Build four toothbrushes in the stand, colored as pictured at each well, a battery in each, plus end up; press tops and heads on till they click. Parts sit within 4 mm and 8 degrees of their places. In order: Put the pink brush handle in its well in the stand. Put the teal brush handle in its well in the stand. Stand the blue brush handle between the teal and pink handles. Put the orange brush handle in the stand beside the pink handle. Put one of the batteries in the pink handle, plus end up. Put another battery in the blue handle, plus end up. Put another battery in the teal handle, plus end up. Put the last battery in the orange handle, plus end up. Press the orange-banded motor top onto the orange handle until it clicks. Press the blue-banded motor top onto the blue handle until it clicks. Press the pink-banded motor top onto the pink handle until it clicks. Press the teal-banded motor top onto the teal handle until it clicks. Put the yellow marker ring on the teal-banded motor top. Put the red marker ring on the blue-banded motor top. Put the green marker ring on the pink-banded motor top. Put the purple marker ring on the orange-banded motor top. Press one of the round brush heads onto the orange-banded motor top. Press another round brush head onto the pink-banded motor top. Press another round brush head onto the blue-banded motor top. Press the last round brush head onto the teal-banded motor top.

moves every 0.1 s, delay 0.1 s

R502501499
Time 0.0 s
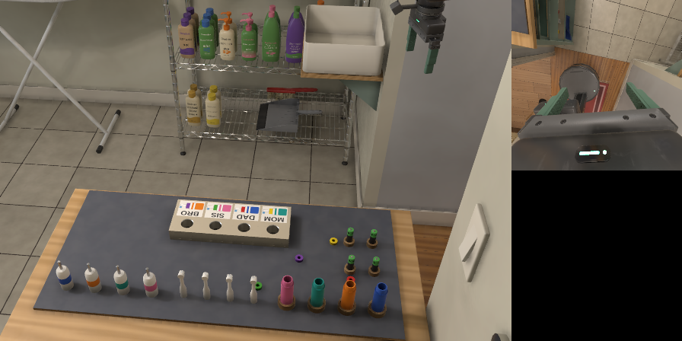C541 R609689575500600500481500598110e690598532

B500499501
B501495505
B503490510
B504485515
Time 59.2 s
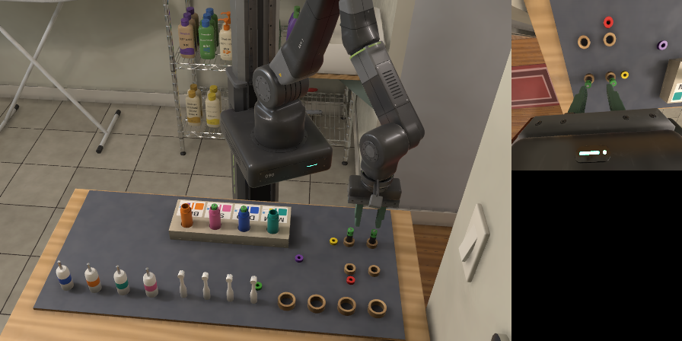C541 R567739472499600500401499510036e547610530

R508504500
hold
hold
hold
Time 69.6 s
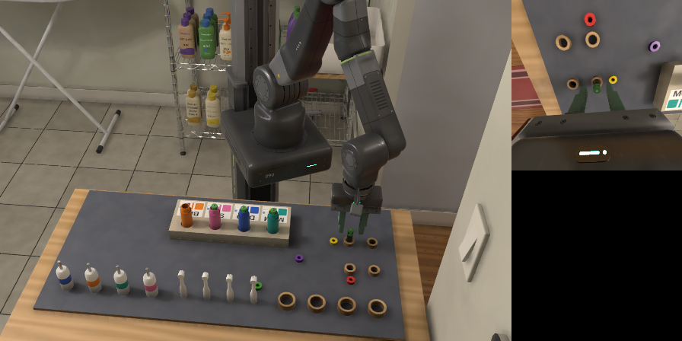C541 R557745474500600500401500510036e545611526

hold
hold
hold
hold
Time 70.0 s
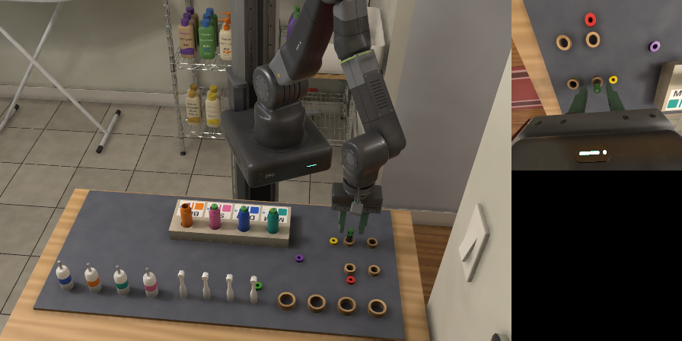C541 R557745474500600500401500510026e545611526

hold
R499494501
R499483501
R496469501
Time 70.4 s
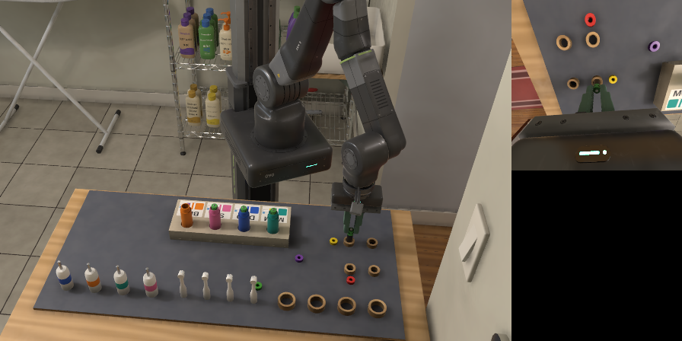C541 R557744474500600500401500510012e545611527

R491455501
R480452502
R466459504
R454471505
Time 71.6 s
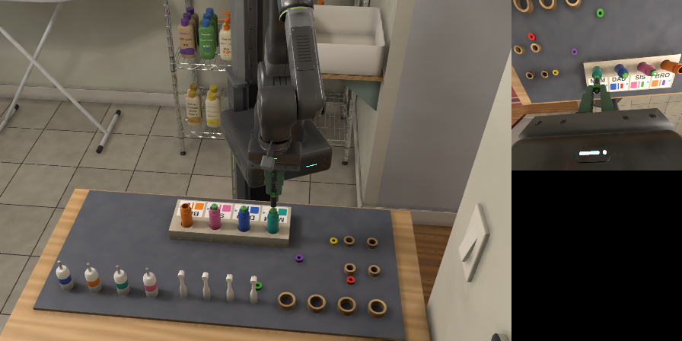C541 R508718479501600500401501510012e519599549

R443497506
R443498506
R443499506
R444500506
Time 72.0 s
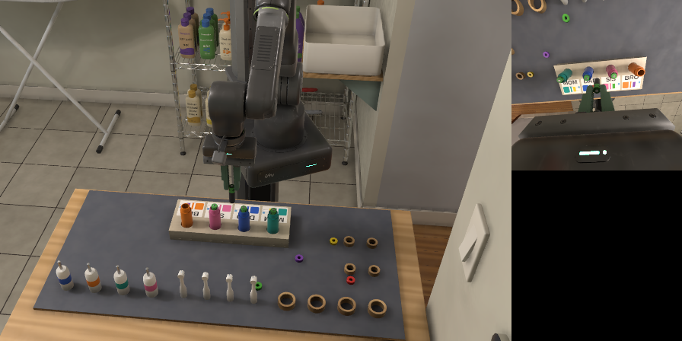C541 R484716481501600499401501510012e512600547

R447502505
R458505504
R472508503
R486507502
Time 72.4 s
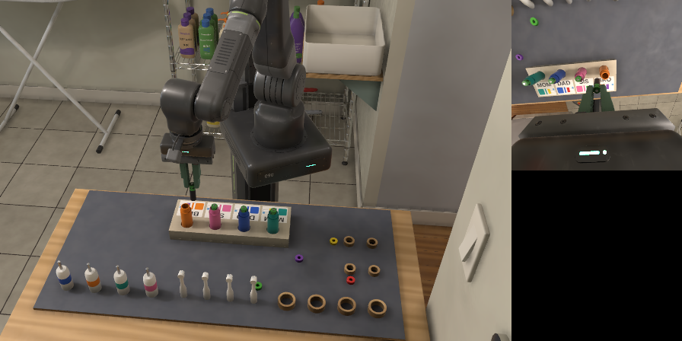C541 R462717483501600500401501510012e504601543

R495504501500500500500
hold
hold
hold
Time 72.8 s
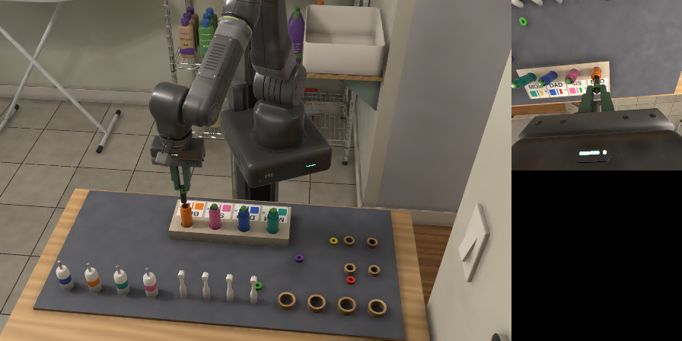C541 R458719484500600500401500510012e502602541

R501499501
hold
R502499501
hold
R502499500
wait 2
R501504501
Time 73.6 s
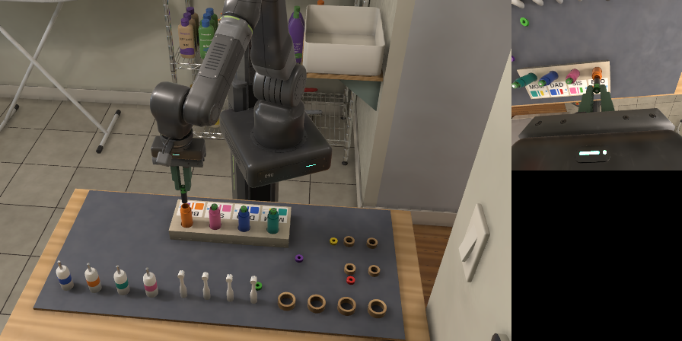C541 R458719484500600500401500510012e502602541

R502509500
R502515500
R501518500
R501520501
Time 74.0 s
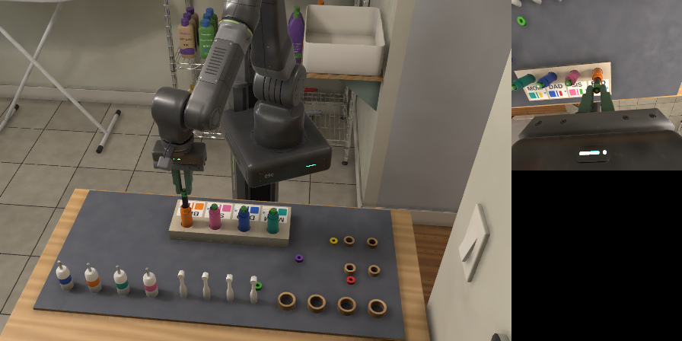C541 R459724483500600500401500510012e501604537

R501520501
R501515501
R501510501
hold
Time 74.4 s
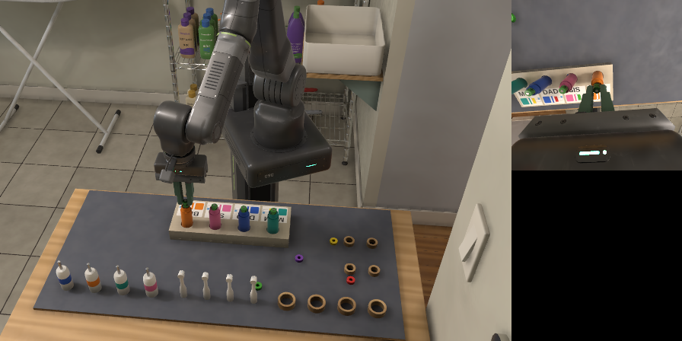C541 R459731483500600500401500510012e499606533

hold
hold
R501500501500500500518
R501501501
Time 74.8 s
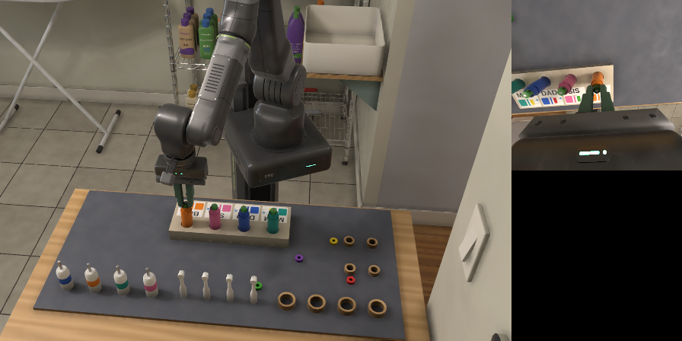C541 R459732483500600500401500510012e499606533

hold
R501501501
hold
R500499499
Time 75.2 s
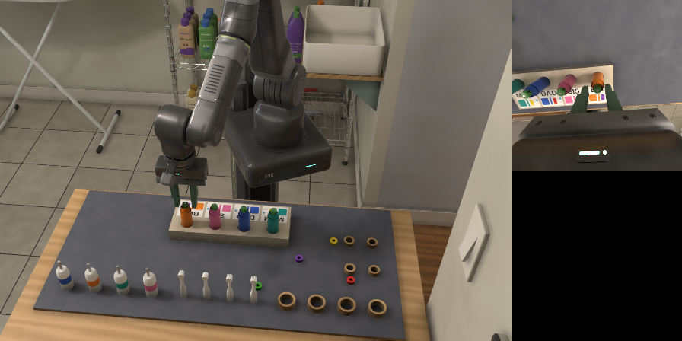C541 R459733483500600500401500510030e498606532

R499494491
R495490480
R487488468
R477488460
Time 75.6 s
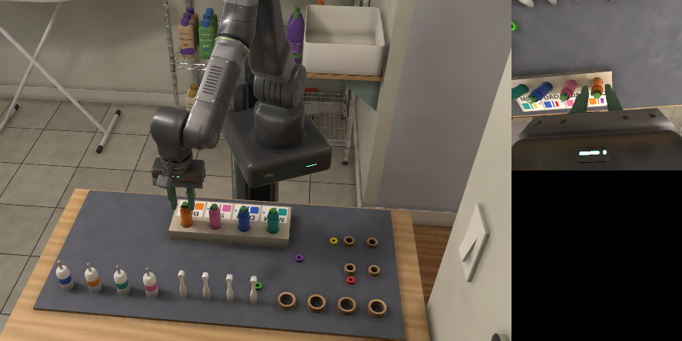C541 R457730478500600500401500510030e498607531

R466493460
R458498465
R454501469
R453502471
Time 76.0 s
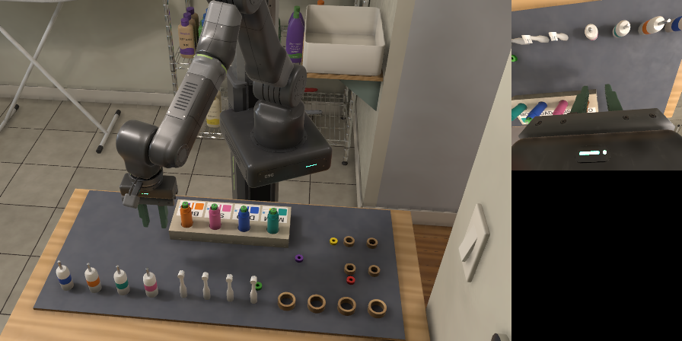C541 R439728459501600500401501510030e488617518

R453504472
R454504472
R456504473
R460504476
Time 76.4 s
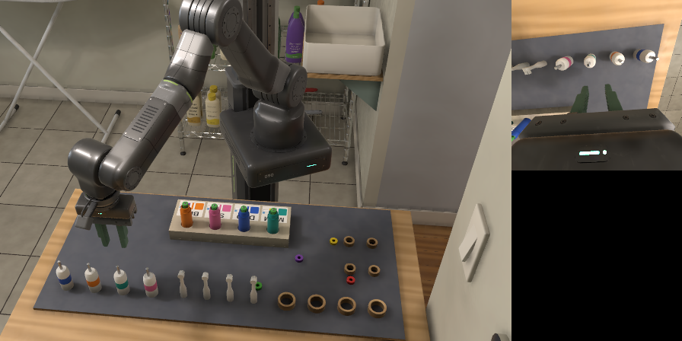C541 R419730447501600500401501510030e476630507

R470505483
R482505490
R492502496
R498500499
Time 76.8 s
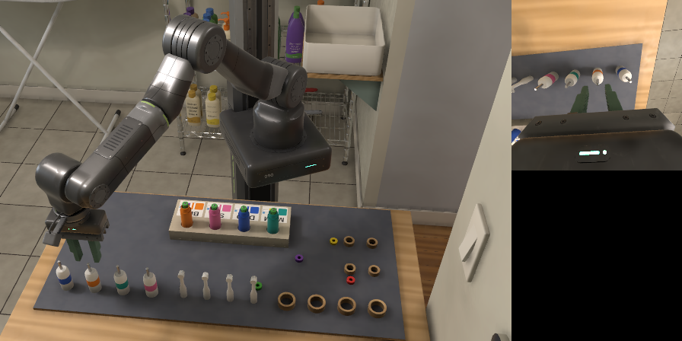C541 R410732442501600500401501510030e470637503

hold
hold
R501511501
R501521501
R501521501
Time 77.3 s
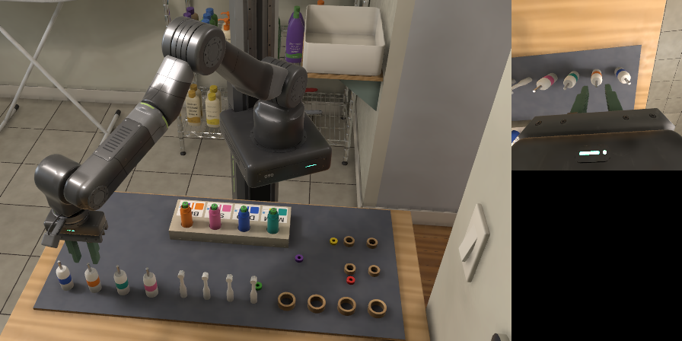C541 R410734441500600500401500510030e470638502

R501513501
R501506502
hold
hold
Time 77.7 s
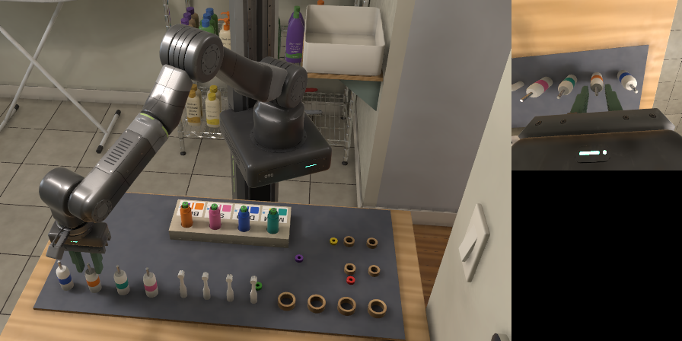C541 R410741441500600500401500510030e469641501

hold
R500499501500500500470
hold
hold
hold
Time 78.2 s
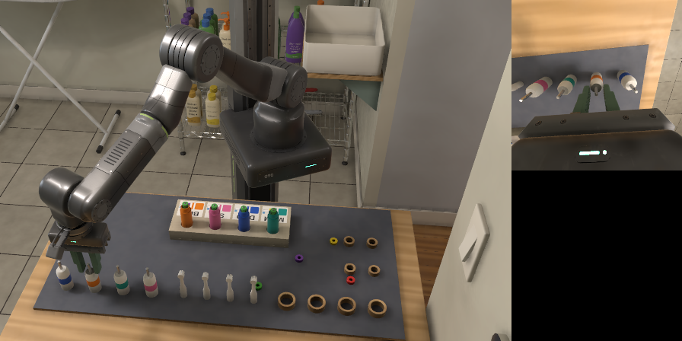C541 R410741441500600500401500510005e469641501

hold
hold
R501497501
R501487501
R501475501
